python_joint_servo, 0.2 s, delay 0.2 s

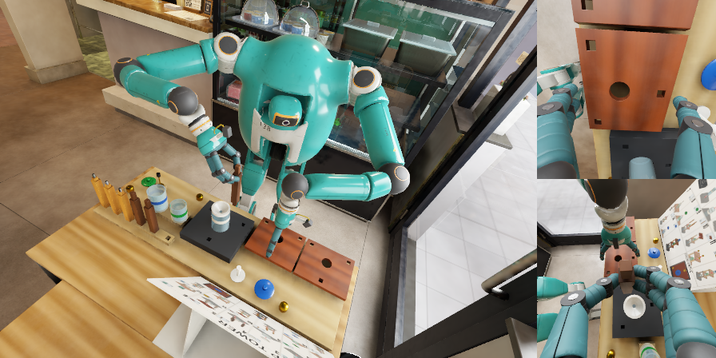R joints 62 65 -45 123 92 -55 74, 418 -58 277, 13 70 -71, 98 -18 1, 14, tips 0 -16 144, 12 15 146, -12 15 146. L joints 63 41 -62 102 -117 89 58, 421 109 70, -1 -1 -100, 98 -19 -1, 126, tips 0 75 145, 12 -74 146, -12 -74 146. Torso joints 468. Base. Camera 923 95 751, -74 -9 -67, -25 96 15
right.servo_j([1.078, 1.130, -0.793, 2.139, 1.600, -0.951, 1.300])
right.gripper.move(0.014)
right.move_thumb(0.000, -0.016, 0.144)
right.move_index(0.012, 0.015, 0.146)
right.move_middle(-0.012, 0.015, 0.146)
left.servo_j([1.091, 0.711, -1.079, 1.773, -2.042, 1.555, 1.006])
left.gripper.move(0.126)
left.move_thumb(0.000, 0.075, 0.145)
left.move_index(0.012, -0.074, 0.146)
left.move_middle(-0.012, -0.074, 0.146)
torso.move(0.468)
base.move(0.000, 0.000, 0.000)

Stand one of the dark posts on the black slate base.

right.servo_j([0.998, 1.017, -0.934, 2.142, 1.356, -0.856, 1.368])
right.gripper.move(0.000)
right.move_thumb(0.000, 0.010, 0.131)
right.move_index(0.012, -0.006, 0.137)
right.move_middle(-0.012, -0.006, 0.137)
left.servo_j([1.089, 0.711, -1.080, 1.772, -2.042, 1.554, 1.005])
